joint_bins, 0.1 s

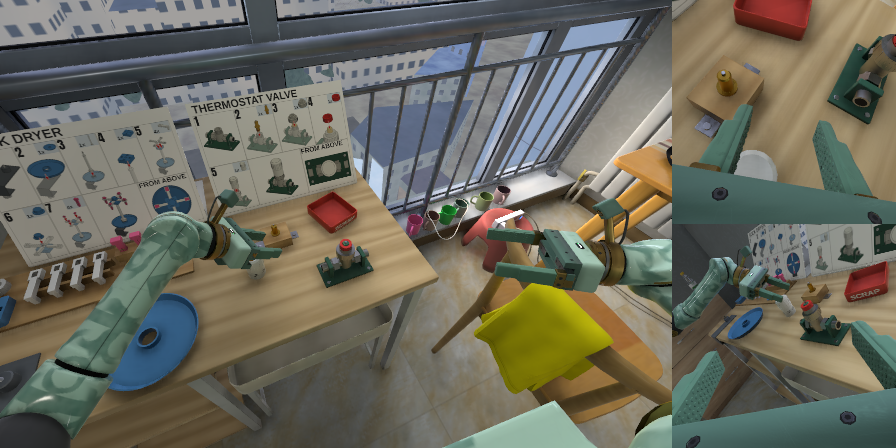R joints -32 45 35 109 -67 76 -88, 350 -374 205, 56 81 -17, 74 -58 -34, 110. L joints 44 14 -40 81 75 -72 168, 573 5 94, 31 -65 -69, -90 -43 -1, 54. Torso joints 320. Camera 149 -23 595, 64 -20 -74, -29 -96 0

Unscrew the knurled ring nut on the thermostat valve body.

128 128 128 128 128 128 128 255 132 122 125 129 130 124 131 116 128
